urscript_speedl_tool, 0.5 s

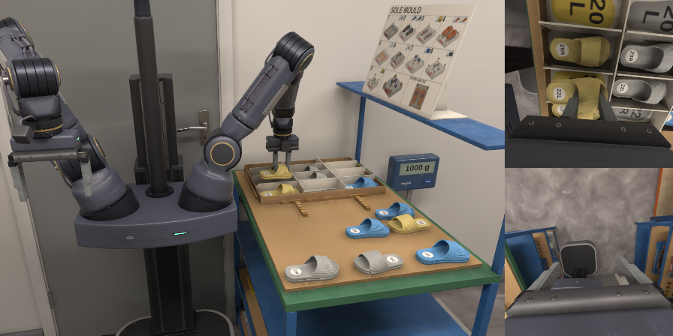R -389 336 736, 0 100 0, -98 0 -18, 110. L 106 545 1400, 0 100 0, 98 0 20, 33. Base. Camera 642, 0 36 93, 100 0 0

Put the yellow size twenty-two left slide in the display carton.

speedl(in_tool([0.000, 0.000, 0.000, 0.00, 0.00, 0.00]), a=5) # right
rq_move(0) # right
speedl(in_tool([0.003, 0.000, 0.040, 0.00, 0.00, 0.02]), a=5) # left
rq_move(181) # left
set_base([0.000, 0.000, 0.000])
